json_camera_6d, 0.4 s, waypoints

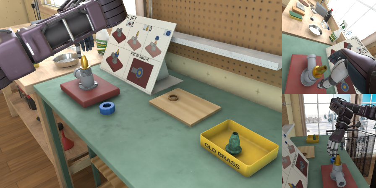R -234 -168 1053, 7 88 47, 6 -47 88, 70, tips 13 -2 104, 18 81 106, 3 80 105, -11 80 102, -23 80 90. Base. Camera 515, -7 -88 -47
{"arm": {"position": [-0.234, -0.168, 1.053], "rotation": [-0.996, 0.029, 0.086, 0.062, -0.474, 0.878], "gripper": 0.070, "thumb": [0.013, -0.002, 0.104], "index": [0.018, 0.081, 0.106], "middle": [0.003, 0.080, 0.105], "ring": [-0.011, 0.080, 0.102], "little": [-0.023, 0.080, 0.090]}, "base": [0.000, 0.000, 0.000]}

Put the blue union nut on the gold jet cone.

{"arm": {"position": [-0.191, -0.154, 0.977], "rotation": [-0.996, 0.029, 0.086, 0.062, -0.473, 0.879], "gripper": 0.070, "thumb": [0.012, -0.002, 0.105], "index": [0.018, 0.081, 0.105], "middle": [0.004, 0.081, 0.105], "ring": [-0.010, 0.081, 0.102], "little": [-0.023, 0.080, 0.090]}, "base": [0.000, 0.000, 0.000]}
